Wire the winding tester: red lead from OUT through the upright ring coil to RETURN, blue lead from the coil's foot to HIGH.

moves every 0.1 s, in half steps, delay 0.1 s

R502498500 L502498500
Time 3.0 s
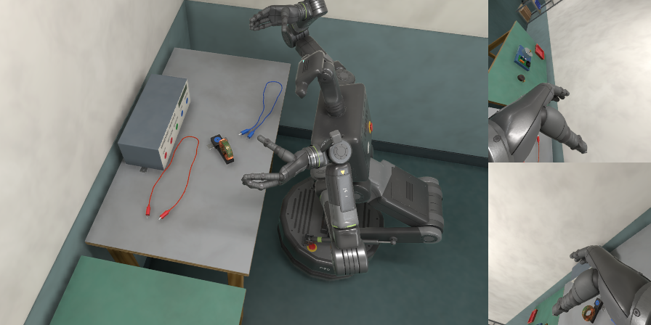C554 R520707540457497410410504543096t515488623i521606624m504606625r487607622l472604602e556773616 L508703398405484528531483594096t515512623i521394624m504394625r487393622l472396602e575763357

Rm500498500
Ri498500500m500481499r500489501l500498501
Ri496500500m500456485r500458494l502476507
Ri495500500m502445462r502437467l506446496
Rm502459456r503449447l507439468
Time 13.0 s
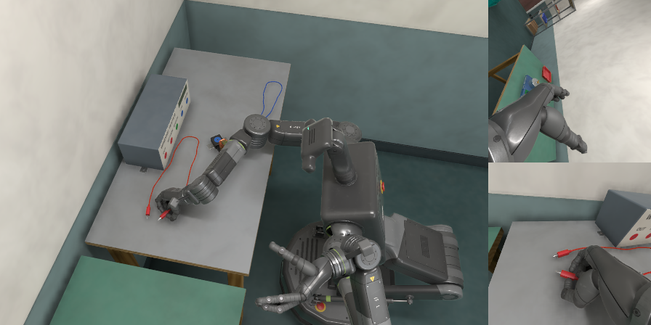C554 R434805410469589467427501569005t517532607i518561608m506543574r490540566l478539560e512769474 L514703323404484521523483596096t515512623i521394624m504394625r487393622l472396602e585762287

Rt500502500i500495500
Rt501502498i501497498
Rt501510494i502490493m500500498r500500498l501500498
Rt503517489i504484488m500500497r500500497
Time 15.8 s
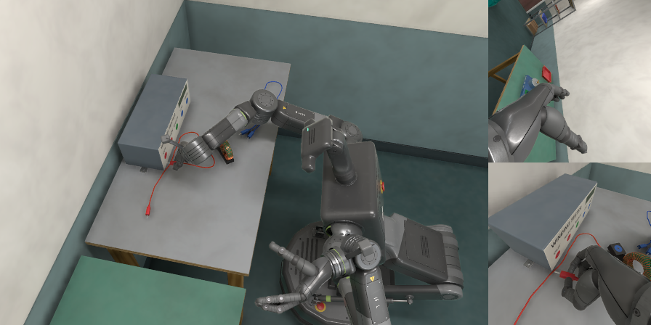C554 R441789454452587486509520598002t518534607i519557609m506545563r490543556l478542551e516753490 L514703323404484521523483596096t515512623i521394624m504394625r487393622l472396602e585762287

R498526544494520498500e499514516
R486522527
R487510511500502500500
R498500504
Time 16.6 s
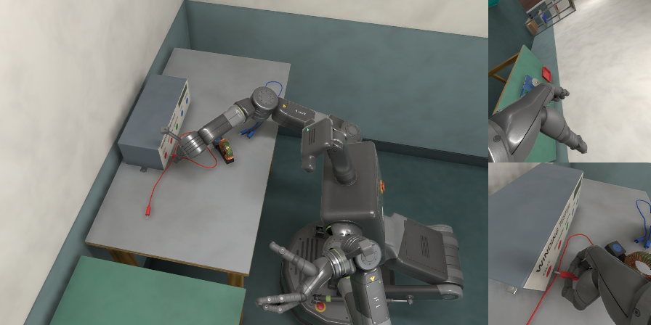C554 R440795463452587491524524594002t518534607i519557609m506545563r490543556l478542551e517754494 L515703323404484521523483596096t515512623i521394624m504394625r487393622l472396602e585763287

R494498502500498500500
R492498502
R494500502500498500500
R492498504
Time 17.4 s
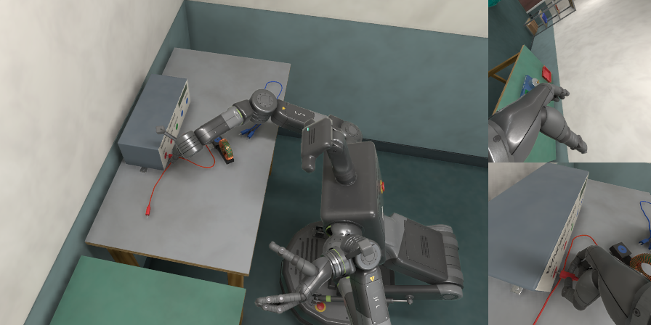C554 R436796464452587490523523594002t518534607i519557609m506545563r490543556l478542551e516755491 L514703323404484521523483596096t515512623i521394624m504394625r487393622l472396602e585763287

R490498503
R488498503
R486496505
R488498503
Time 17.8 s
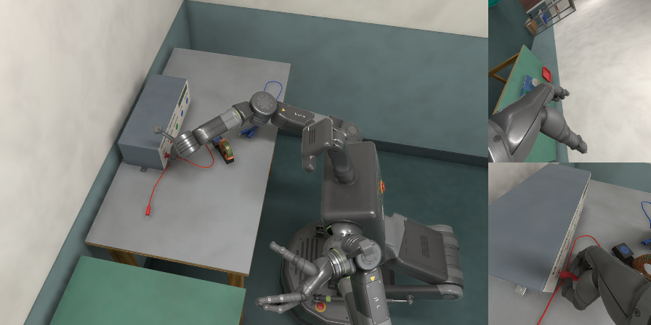C554 R434795464452587490523523594002t517534606i519557609m506545563r490543556l478542551e515756488 L515703323404484521523483596096t515512623i521394624m504394625r487393622l472396602e585763287

R486498503t503519489
R486498503
R486496503
R502498502
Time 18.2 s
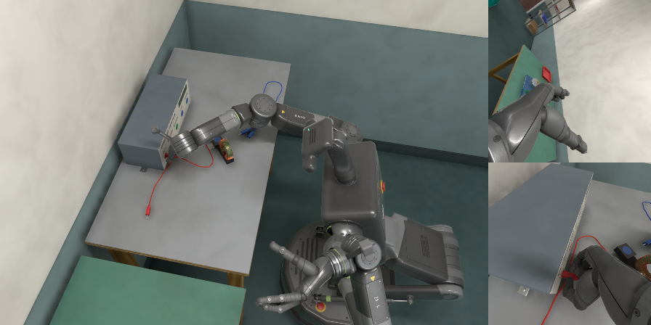C554 R433796464453588490523523594002t516535606i518557609m506545563r490543556l478542551e515756487 L515703323404484521523483596096t515512623i521394624m504394625r487393622l472396602e585763287

Rt505519488i505480485
R502496502
hold
hold
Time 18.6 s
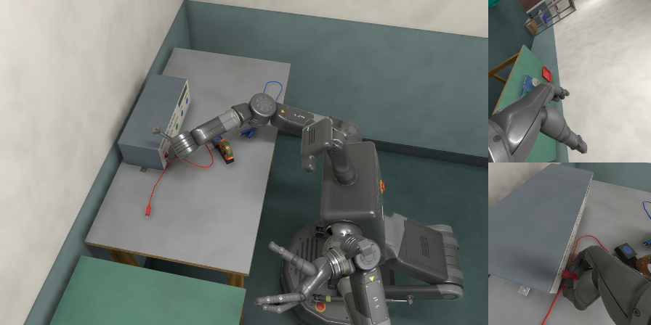C554 R433796464452587490523523594002t516535606i518557609m506545563r490543556l478542551e515756488 L514703323404484521523483596096t515512623i521394624m504394625r487393622l472396602e585763287

hold
R502494502t502514492i503485490
Rt501504498i501495498
R502492502t500499500i500501500
R502492502t500498500
R502494502t500497500i500502500
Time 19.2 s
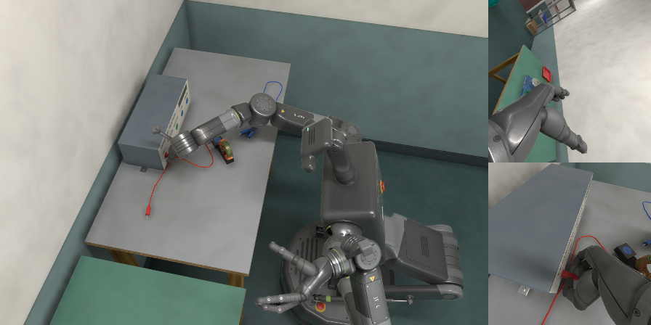C554 R433795464452587490523523594003t516534606i518559610m506545563r490543556l478542551e515756488 L514703323404484521523483596096t515512623i521394624m504394625r487393622l472396602e585763287

R504492502t500497500i500502499
R514480503t500494501i499508499m500499502r500499502l500499501
R524466503i499507499m500498506r500498504l501498503
R536444500t501498500m500498507r500499503l501497504
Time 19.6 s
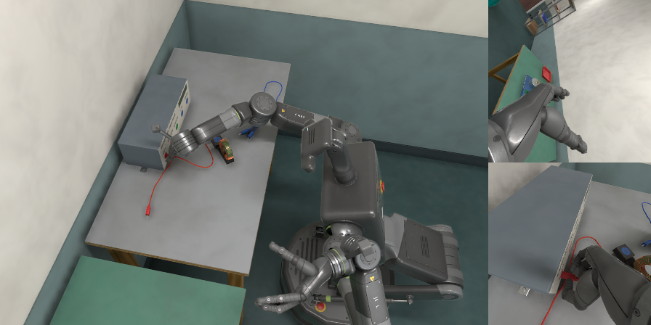C554 R434794464452587490523523594008t516530606i518562609m506545563r490543556l478542551e516755489 L514703323404484521523483596096t515512623i521394624m504394625r487393622l472396602e585763287

R546428495t501500500i500501499m500499507r500499506l501499505
R553422487m500500506e526444503
R555422481r500500504l501499503e534426492
R555420479r500500502l500500502e539426486
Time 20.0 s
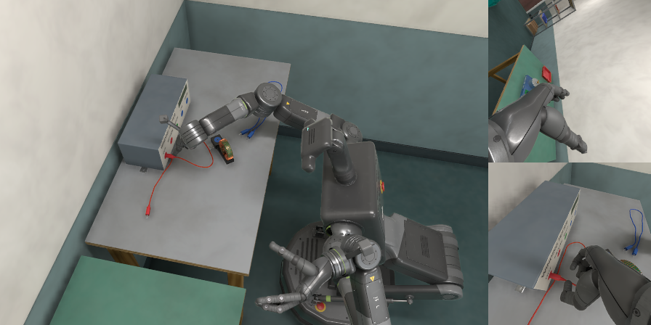C554 R443780463452587490523524594012t517528606i518567608m506543572r490541563l479539557e520746492 L514703323404484521523483596096t515512623i521394624m504394625r487393622l472396602e585763287

R557420475r500500502l500500502e537436482
R555430477e531452484
R549432479
R537446484r500499501
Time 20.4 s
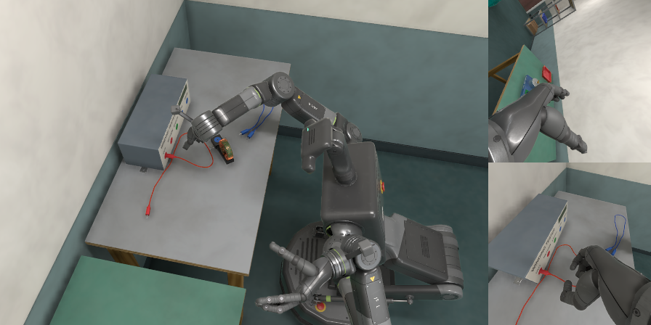C554 R456762457452587490523523594012t517528606i518567608m506543574r490541565l478539559e530729489 L514703323404484521523483596096t515512623i521394624m504394625r487393622l472396602e585763287

R527464489
R514482497
hold
hold
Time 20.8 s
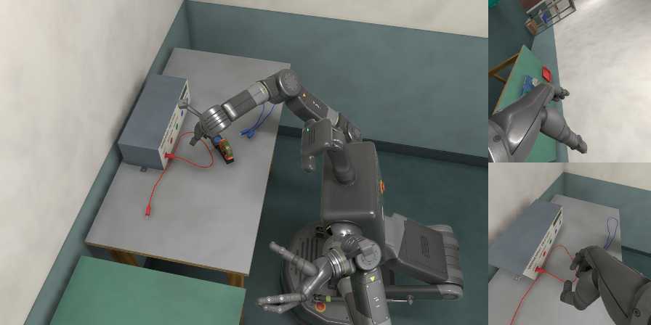C554 R460755455452587490523523594012t517528606i518567608m506543574r490540566l478539559e531727488 L514703323404484521523483596096t515512623i521394624m504394625r487393622l472396602e585763287

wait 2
Rt501497504i499503506
Rt501487514i497515515
Rt501476517i497530516
Rt500468512i499533508
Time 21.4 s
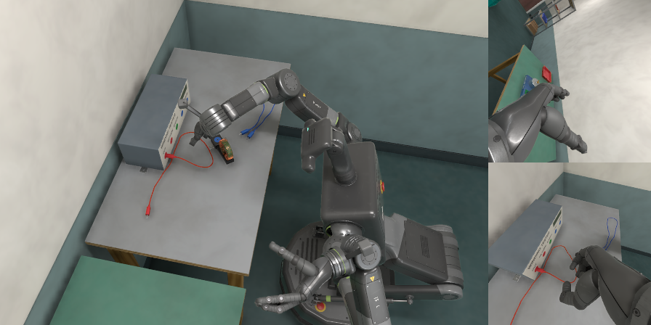C554 R460755455452587490523523594019t518524612i516572615m506543574r490540566l478539559e531727488 L514703323404484521523483596096t515512623i521394624m504394625r487393622l472396602e585763287

Rt498473503i501522501
Rt498484499
R502496502t498493499
hold
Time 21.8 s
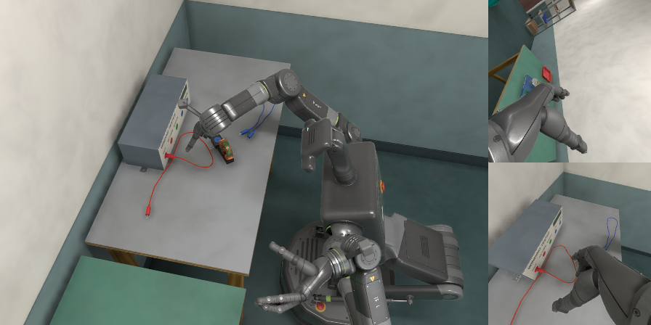C554 R460755455452587490523523594069t516491623i515605624m506543574r490540566l478539559e531727488 L514703323404484521523483596096t515512623i521394624m504394625r487393622l472396602e585763287

Rt499499500
hold
hold
B500499501
B501492510
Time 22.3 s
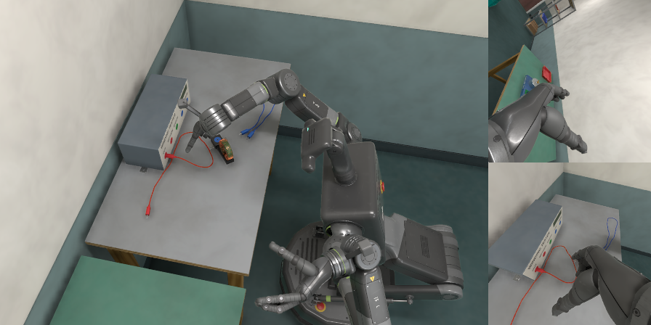C554 R460755455452587490523523594072t515488623i515605624m506543574r490540566l478539559e531727488 L514703323404484521523483596096t515512623i521394624m504394625r487393622l472396602e585763287

B504478527
B507465545
B508457555
B509455556
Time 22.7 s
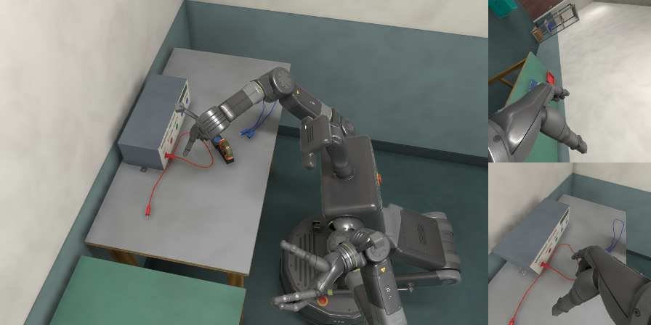C554 R457755451453587485514524596072t515488623i515605624m506543574r490540566l478539559e526727490 L524703325402484511514483598096t515512623i521394624m504394625r487393622l472396602e595762294

B508460550
B506471537
B503485519
hold
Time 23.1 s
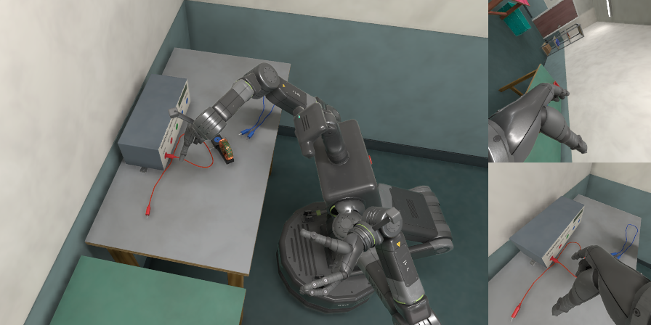C554 R452755446456587479501524597072t515488623i515605624m506543574r490540566l478539559e515727493 L535703331401484498501484599096t515512623i521394624m504394625r487393622l472396602e612763310

hold
hold
hold
hold
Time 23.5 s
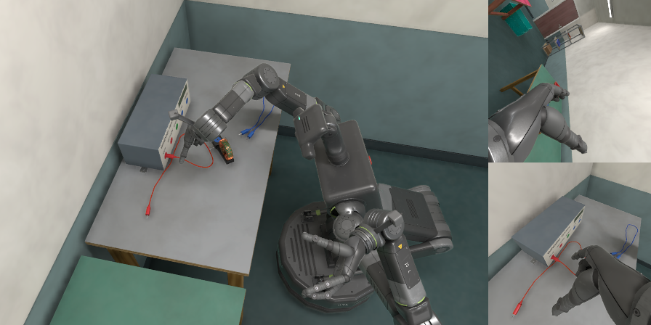C554 R453755445456587479500523597072t515488623i515605624m506543574r490540566l478539559e514727493 L536703329401484498501483599096t515512623i521394624m504394625r487393622l472396602e613763311

R502498504
hold
hold
R490512491t500502501i500493502
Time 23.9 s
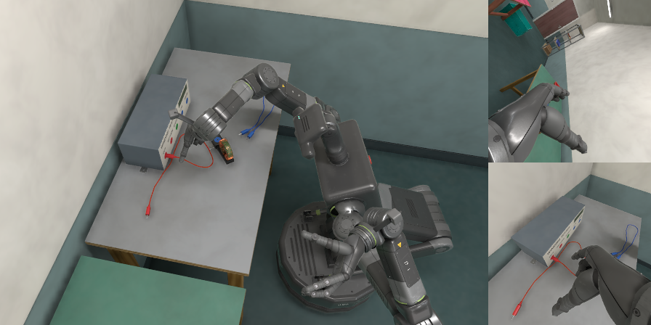C554 R452755445456587479501523597072t515488623i515605624m506543574r490540566l478539559e514727493 L536703329401484498501483599096t515512623i521394624m504394625r487393622l472396602e613763311

R477530483500498500500t500507501i500487501
R461548472500488502500t500511501i500484501
R452552465500476506500t500512501i500488500
R456546468502468508500t500512500i500489500
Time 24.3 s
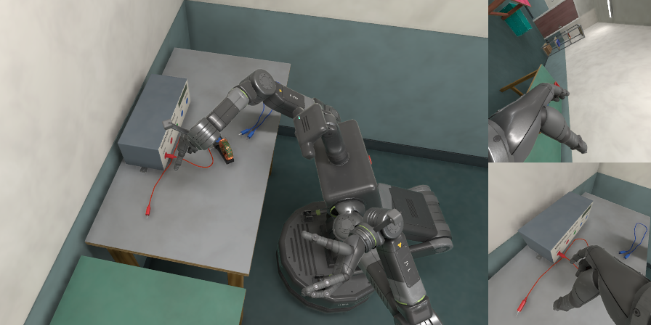C554 R446763440456587477494523597055t515497624i515590625m506543574r490540566l478539559e511731490 L536704329401484498501483599096t515512623i521394624m504394625r487393622l472396602e613763311

R465534474502464508500t500512500i500488500 L504496502
R471526480502464508500t500512500i500488500
R473522482502462508500t500512500i500488500
R475520485502462508500t500511500i500488500
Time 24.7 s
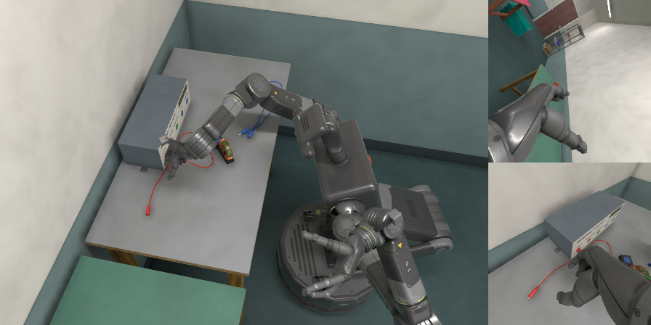C554 R438771434459585467468521592034t515511625i515576625m506543574r490540566l478539559e508736491 L536703329401484498501483599096t515512623i521394624m504394625r487393622l472396602e613763311

R477516487500464508500t500509500i500495500
R479514489500464508500t500509500i500495500
R481514489500464508500t500501499i500496499
R479514489502464508500t501512497i502483496m500500498r500501498l501500499
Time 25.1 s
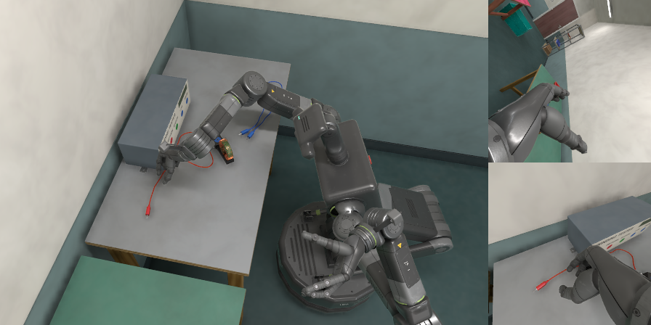C554 R433775430465583457443517580018t515523625i516567626m506543574r490540566l478539559e505739497 L536703329401484498501483599096t515512623i521394624m504394625r487393622l472396602e613763311

R481514489502464508500t500503500i499500500m500500501r500501500l501500500
R481512489500462508500i499504501
R480512491500462508500t499499501i499504501m500500501r500500501l500500501
R480514491502464508500i500503500
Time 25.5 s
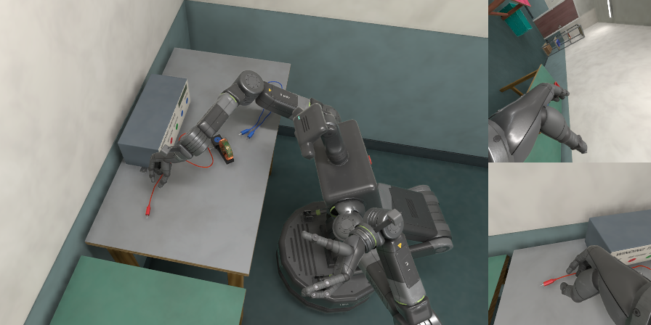C554 R428779426475582448420512558012t515527624i515564625m507543574r490541566l479539559e503745504 L536703329401484498501483599096t515512623i521394624m504394625r487393622l472396602e613763311

R483514489502464508500i500502500
R483514489500464508500
R480516491500464508500
R480520491502464508500
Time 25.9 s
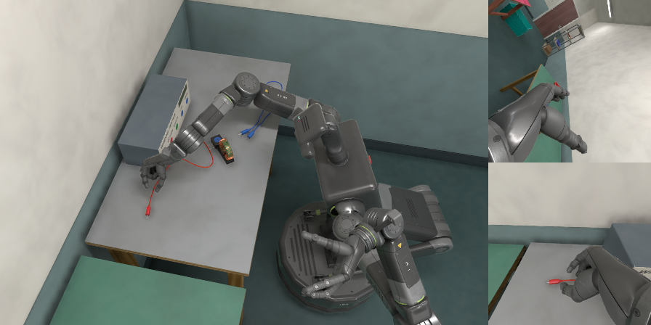C554 R424782424484581444408508538012t515527624i515566625m507543574r490540566l479539560e501749506 L536703329401484498501483599096t515512623i521394624m504394625r487393622l472396602e613763311

R483524489502464508500
R483534485500464508500
R483542485500468508500
R487544487500480506500
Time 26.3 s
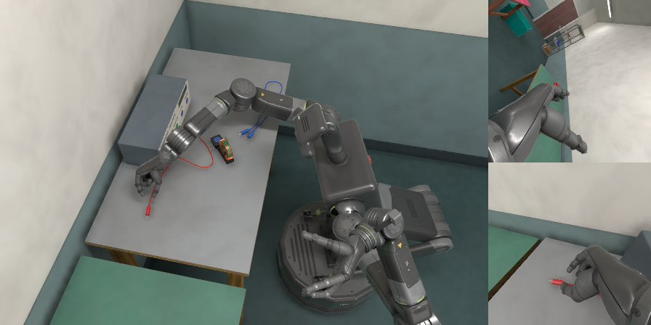C554 R420789420495581442401502511012t515527624i515566625m507543574r490540566l479539560e498757507 L536703329401484498501483599096t515512623i521394624m504394625r487393622l472396602e613763311

R495538490500492502500
R500522494
hold
hold
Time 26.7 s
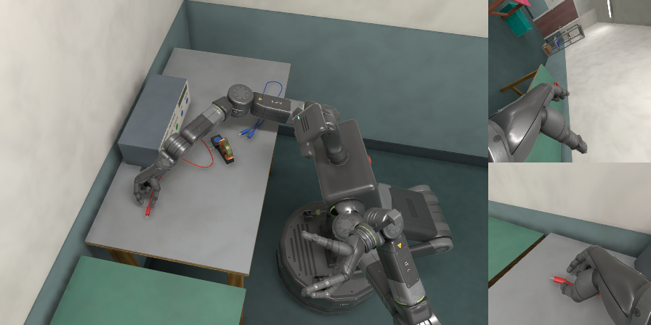C554 R419796418497581442400500505012t515527624i515566625m507543574r490540566l479539560e496763506 L536703329401484498501483599096t515512623i521394624m504394625r487393622l472396602e613763311

hold
R502510498500498500500
R502520494
R502524494500498500500
R502520498500498502500
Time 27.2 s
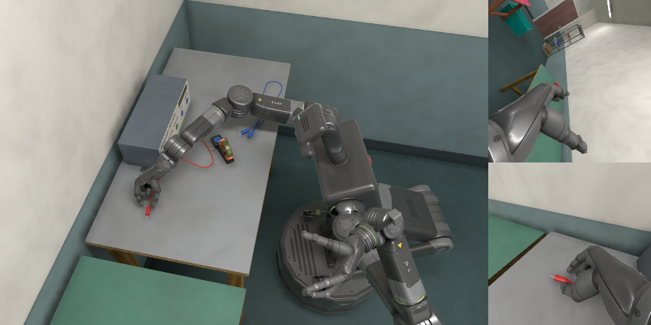C554 R419799417498581442400501504012t515527624i515566625m507543574r490540566l479539560e496765505 L536703329401484498501483599096t515512623i521394624m504394625r487393622l472396602e613763311

R502512500
hold
hold
Rt500504500i500497500
hold
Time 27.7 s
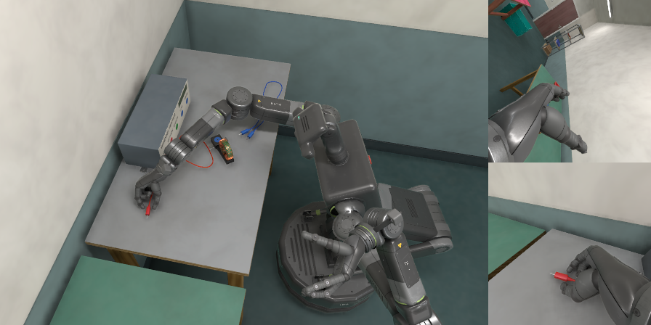C554 R419801417498581442400500503012t515527624i515566625m507543574r490540566l479539560e496766506 L536703329401484498501483599096t515512623i521394624m504394625r487393622l472396602e613763311

Rt500504500i500496500
Rt500503500i500496500
Rt500503500i500496500
Rt499503500i500496500
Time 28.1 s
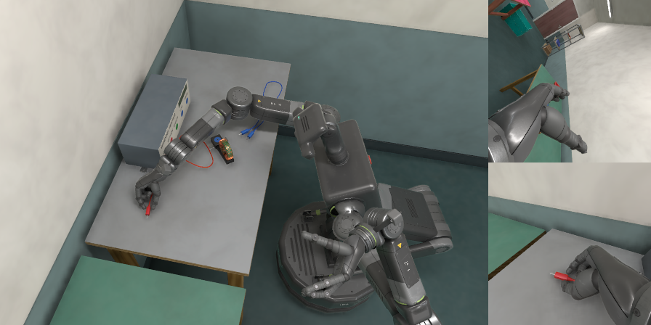C554 R419801417498581442400500503005t516532624i516560625m507543574r490540566l479539560e496766505 L536703329401484498501483599096t515512623i521394624m504394625r487393622l472396602e613763311

Rt499503500i500496500
Rt499504500i500496500
Rt500506498i501494498
Rt502518494i503483493m500500497r500500497l500500498
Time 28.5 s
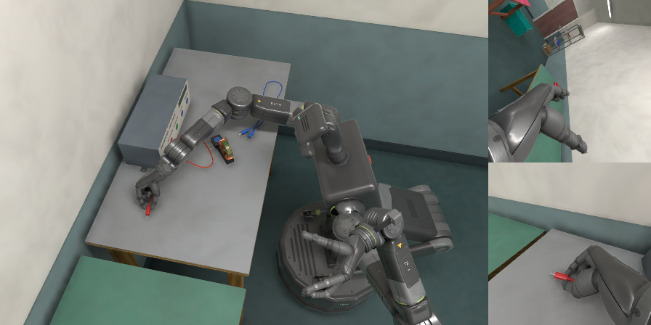C554 R419801417498581442400500503002t515534625i516558626m507543574r490540566l479539560e496766505 L536703329401484498501483599096t515512623i521394624m504394625r487393622l472396602e613763311

Rt504528487i506472486l501500497
Ri505474486m500500497r500500497
Rt502519493i503481492m500500497r500500497l501501497
Rt501514495i502485494m500500497r500500497
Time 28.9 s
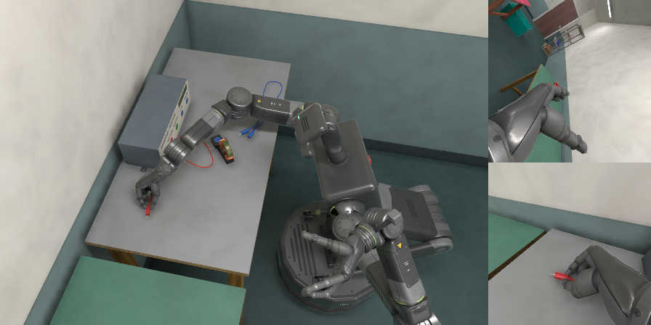C554 R419801417498581442400500503000t516536624i516557625m507543571r490540563l479539557e496766505 L536703329401484498501483599096t515512623i521394624m504394625r487393622l472396602e613763311

Ri503486494m500500497r500500497l500500498
Rm500500497r500500497l500500498
hold
Rt502514495i502485494m500500497r500501497l500501498 Lm500501500
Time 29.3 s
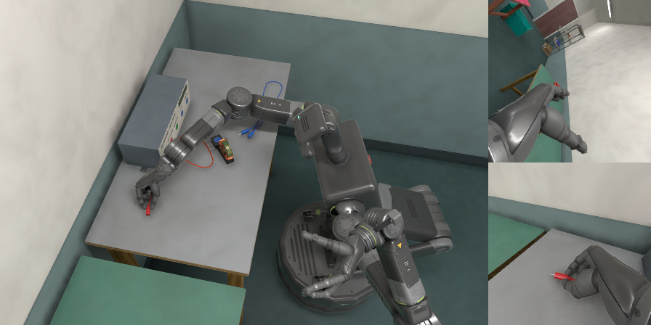C554 R419801417498581442400500503000t515536624i517558625m507544567r490540559l479540554e496766505 L536703329401484498501483599096t515512623i521394624m504394625r487393622l472396602e613763311

Li498500500m500515500r500508501l500501501
Li496500500m500547485r500538496l502520507
Rm500501498r500501499l500501498 Li495500500m501555465r502563471l505552498
Lm502542453r502554450l507562471
